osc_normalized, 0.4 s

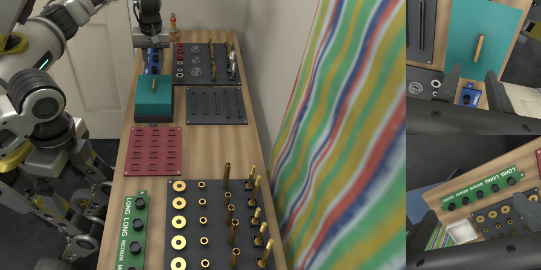R 342 -307 270, 0 0 -100, 0 100 0, 110. L 331 250 162, 0 0 -100, -98 -22 0, 36. Base. Camera 619 -617 777, -9 68 -72, 99 17 4

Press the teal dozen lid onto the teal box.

[0.000, 0.000, 0.000, 0.000, 0.000, 0.000, -1.00, -0.005, 0.284, 0.220, -0.006, 0.006, 0.001, 0.28, 0.000, 0.000, 0.000]
